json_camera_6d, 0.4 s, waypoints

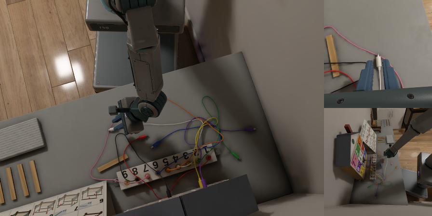R -151 54 1252, -55 31 77, -24 -95 22, 16. Camera 1309, -1 -21 -98
{"arm": {"position": [-0.151, 0.054, 1.252], "rotation": [-0.802, 0.064, -0.594, -0.236, -0.947, 0.217], "gripper": 0.016}}

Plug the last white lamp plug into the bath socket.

{"arm": {"position": [-0.163, 0.070, 1.306], "rotation": [-0.798, 0.080, -0.598, -0.256, -0.943, 0.215], "gripper": 0.016}}
